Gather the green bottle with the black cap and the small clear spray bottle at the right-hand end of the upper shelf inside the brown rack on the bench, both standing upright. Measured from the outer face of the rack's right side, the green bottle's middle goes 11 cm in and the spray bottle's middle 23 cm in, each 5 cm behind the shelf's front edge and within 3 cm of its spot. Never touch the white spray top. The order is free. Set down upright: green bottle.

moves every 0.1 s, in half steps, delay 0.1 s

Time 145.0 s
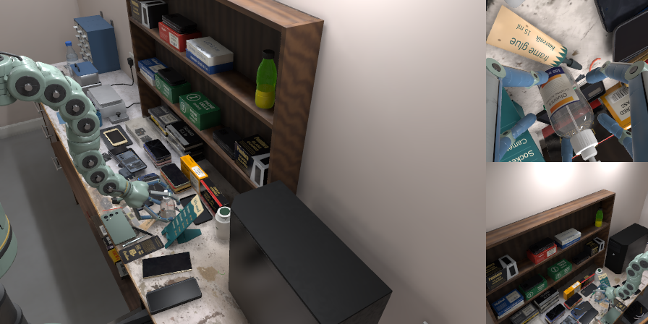C538 R441753503554574539561433543081t500454691i544486691m527538691r473538691l456486692e397642473

Rt500505500i495501500m497496500r503496500l505502500
Rt500505500m497496500l505502500
Rt500505500i495501500m497496500r503496500l505502500
Rt500505500i495502500m497496500r503496500l505502500
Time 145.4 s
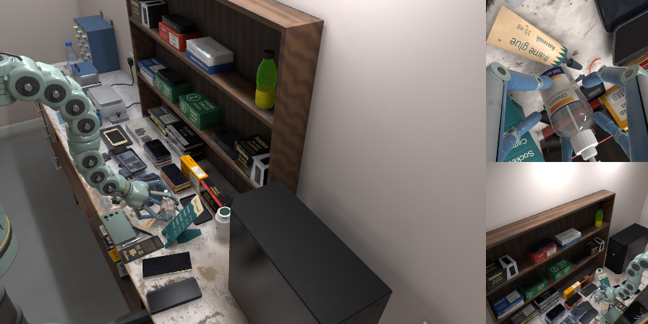C538 R441753503554575539561433543069t500460692i538487691m524533691r476533691l462488692e397642473

Rt500505500i495502500m497496500l505502500
Rt500500499i495502500m500499500r503496500l505502500
Ri495501500r500500501l505502500
R500500500i495501500r500501500l505502500
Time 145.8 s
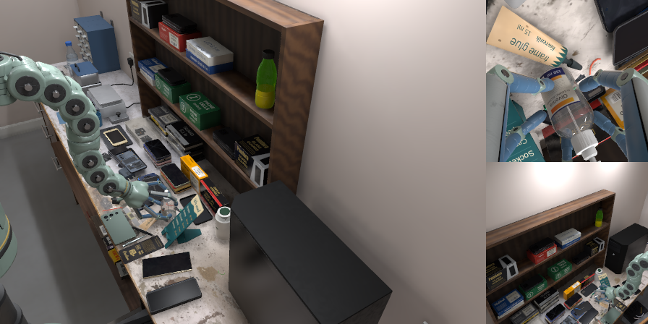C538 R441753504554575539561433543063t500462691i532490691m523531692r478530692l469490692e397642473

Rt500499501i495501500l505502500
Ri495502500l505502500
Rt500502500i496501499m497496499r503495499l504501499
Rt500507498i490503496m493490497r507490497l510503496
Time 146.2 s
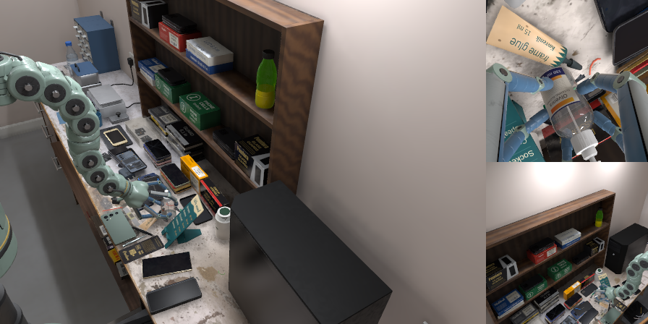C538 R441753503554575539561433543065t500461692i529491692m523531692r477531691l472491692e397642473

Rt500511497i484505495m489485496r511485496l516505494
Ri484505495m490486496l516505495
Ri484505495l516505495
hold
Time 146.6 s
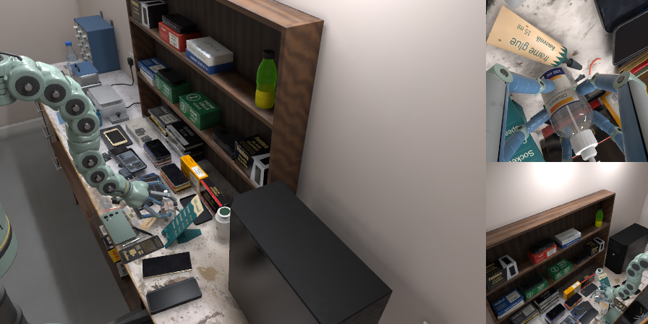C538 R441753503554575538561433543059t500464690i528491691m521529691r479529691l473491691e397641473

hold
R500496500
R500484500e500486500
R500466500e500468500
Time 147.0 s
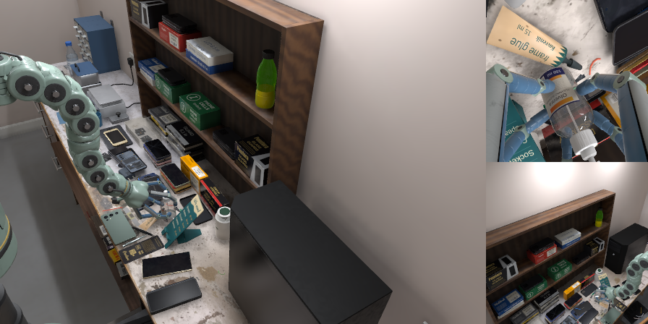C538 R441752503554575538561433543058t500465690i528491691m521529691r479528691l473491691e397640473

R502450502e500454500
R502446502e500448500
R500450502e500452500
R498454500e500454500
